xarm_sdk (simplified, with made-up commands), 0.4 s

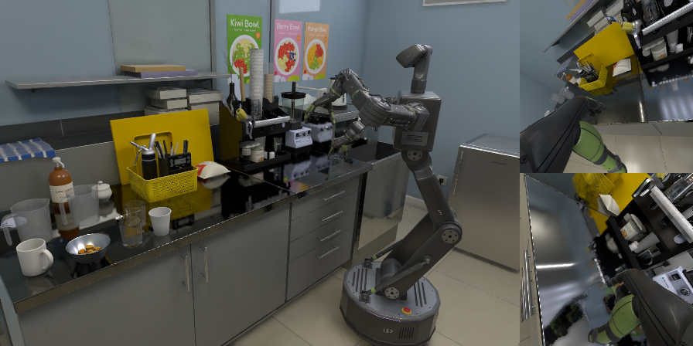R 385 -296 71, 3 -9 -100, 98 21 1, 59, tips 15 -3 124, 15 97 126, 6 44 67, -10 40 60, -22 40 54. L 426 227 391, 0 0 -100, -100 0 0, 96, tips 15 12 123, 21 -106 124, 4 -106 125, -13 -107 122, -28 -104 102. Base. Camera 194 1834 707, 29 -90 -33, -95 -31 2
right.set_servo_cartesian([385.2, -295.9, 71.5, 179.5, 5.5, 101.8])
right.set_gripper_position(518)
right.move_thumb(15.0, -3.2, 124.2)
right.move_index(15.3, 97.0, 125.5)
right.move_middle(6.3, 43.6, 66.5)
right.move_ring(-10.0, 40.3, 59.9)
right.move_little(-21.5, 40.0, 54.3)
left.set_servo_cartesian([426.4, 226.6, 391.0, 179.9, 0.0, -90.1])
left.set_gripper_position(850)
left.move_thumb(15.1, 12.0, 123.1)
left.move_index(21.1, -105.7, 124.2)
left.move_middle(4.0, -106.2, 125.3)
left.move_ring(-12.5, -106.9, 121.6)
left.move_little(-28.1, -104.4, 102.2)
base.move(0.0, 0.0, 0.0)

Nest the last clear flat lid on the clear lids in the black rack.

right.set_servo_cartesian([431.6, -302.2, 154.9, 173.8, 5.1, 101.9])
right.set_gripper_position(389)
right.move_thumb(15.0, 3.7, 125.2)
right.move_index(15.4, 90.9, 126.6)
right.move_middle(6.3, 43.6, 66.0)
right.move_ring(-10.1, 40.7, 59.6)
right.move_little(-21.1, 40.1, 54.0)
left.set_servo_cartesian([426.7, 226.7, 390.9, 179.9, 0.0, -90.1])
base.move(0.1, 0.0, 0.0)
